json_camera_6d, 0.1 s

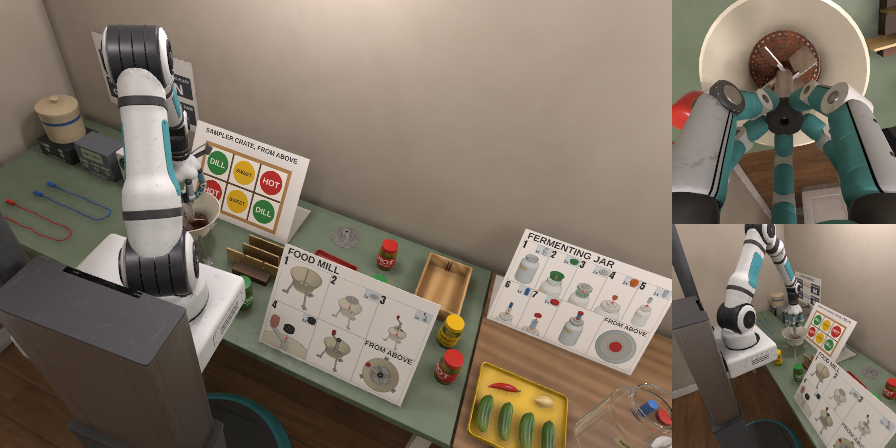R -443 -84 1335, -10 70 71, -4 71 -70, 27, tips 0 -21 147, 20 -6 147, 13 17 147, -13 17 146, -20 -7 147. Base. Camera 1924, 10 -70 -71
{"arm": {"position": [-0.443, -0.084, 1.335], "rotation": [0.994, 0.102, 0.039, -0.045, 0.710, -0.703], "gripper": 0.027, "thumb": [0.000, -0.021, 0.147], "index": [0.020, -0.006, 0.147], "middle": [0.013, 0.017, 0.147], "ring": [-0.013, 0.017, 0.146], "little": [-0.020, -0.007, 0.147]}, "base": [0.000, 0.000, 0.000]}

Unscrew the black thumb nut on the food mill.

{"arm": {"position": [-0.443, -0.083, 1.334], "rotation": [0.994, 0.106, 0.035, -0.050, 0.708, -0.704], "gripper": 0.014, "thumb": [0.000, -0.022, 0.147], "index": [0.019, -0.006, 0.147], "middle": [0.013, 0.018, 0.148], "ring": [-0.013, 0.017, 0.147], "little": [-0.019, -0.007, 0.147]}, "base": [0.000, 0.000, 0.000]}
